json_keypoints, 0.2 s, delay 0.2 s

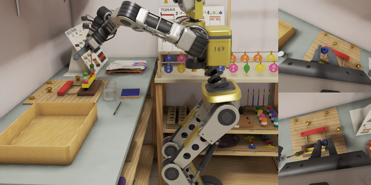R 585 -140 205, 53 -2 -85, -3 -100 0, 21. L 595 36 205, 77 18 -61, 22 -98 0, 22. Base. Camera 174 1798 591, 7 -95 -31, -100 -6 -4
{"right": {"points": [521.8, -138.3, 307.2, 585.8, -119.8, 205.3, 584.6, -160.9, 205.4]}, "left": {"points": [502.8, 15.1, 278.2, 600.1, 15.5, 204.8, 590.8, 56.9, 204.9]}, "base": [0.0, 0.0, 0.000]}

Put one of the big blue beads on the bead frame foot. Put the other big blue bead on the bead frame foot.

{"right": {"points": [521.9, -139.3, 306.6, 585.6, -131.0, 204.8, 585.1, -151.0, 204.8]}, "left": {"points": [495.8, 11.8, 276.9, 590.1, 24.2, 203.0, 585.4, 43.6, 203.0]}}
